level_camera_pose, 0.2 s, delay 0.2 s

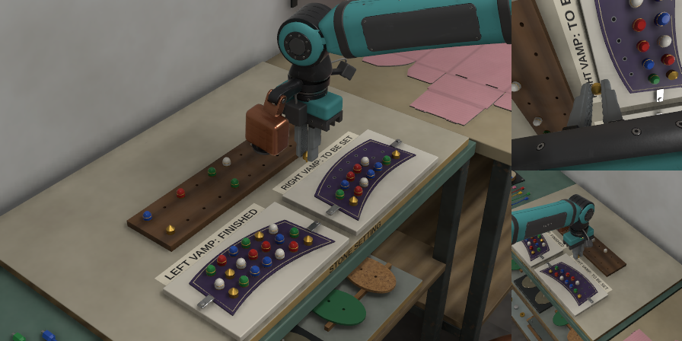R 71 767 1114, 0 100 -1, 77 0 -64, 13. Camera 1648, -2 59 81, 100 3 0
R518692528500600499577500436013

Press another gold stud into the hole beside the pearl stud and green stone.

R546693538500600500577500436000
